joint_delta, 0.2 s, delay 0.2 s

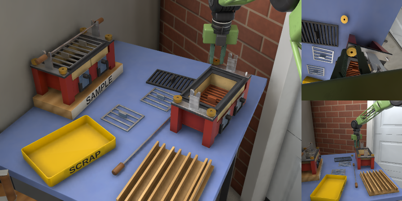R joints 12 50 71 0 59 -168, 1016 -197 126, 0 0 -100, -41 -91 0, 24. Torso joints 560. Base. Camera 65 416 797, 74 -29 -60, -35 -94 1

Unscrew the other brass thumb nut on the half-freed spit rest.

R500500500500501499515 B500500500
